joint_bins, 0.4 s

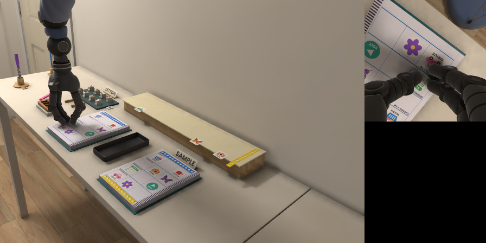R joints 103 7 -125 106 -60 4 53, 646 46 -12, -1 -9 -100, -68 73 -6, 8, tips 0 -16 177, 15 14 178, -15 14 178. Torso joints 787. Camera 381 -1062 530, 51 74 -44, 84 -55 5

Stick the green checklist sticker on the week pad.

129 128 126 129 130 127 111 14 128 128 128 128 128 128 128 128 128 128
